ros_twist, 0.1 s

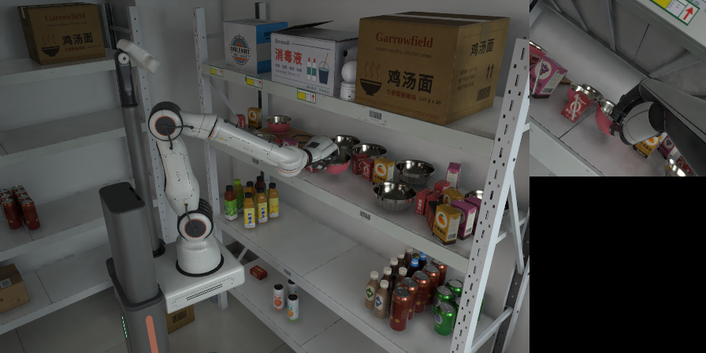R 604 -16 84, 62 22 -76, 71 26 65, 4, tips 22 54 176, 33 80 178, 9 78 177, -14 59 80, -31 59 73. Camera -386 -1224 768, 46 78 -43, 85 -52 -3

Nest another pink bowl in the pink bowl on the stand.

twist: {linear: {x: 0.000, y: 0.000, z: 0.000}, angular: {x: 0.00, y: 0.00, z: 0.00}}
gripper: {position: 0.000}
thumb: {thumb_x: 0.000, thumb_y: 0.000, thumb_z: 0.000}
index: {index_x: 0.000, index_y: 0.000, index_z: 0.000}
middle: {middle_x: 0.000, middle_y: 0.000, middle_z: 0.000}
ring: {ring_x: 0.000, ring_y: 0.000, ring_z: 0.000}
little: {little_x: 0.000, little_y: 0.000, little_z: 0.000}
